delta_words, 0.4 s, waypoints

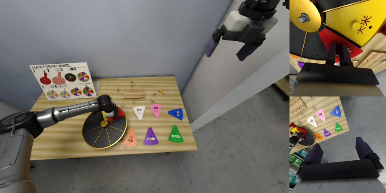R 275 191 307, 0 100 0, 98 0 -18, 94. L -223 656 285, 3 100 4, -6 -4 100, 15. Base. Head 11 56. Camera 737, 0 83 56, 100 0 0

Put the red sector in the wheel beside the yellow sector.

R right 0 L left 2 down 12 near 2 tipnear 1 tipleft 1 close 5 B500500500
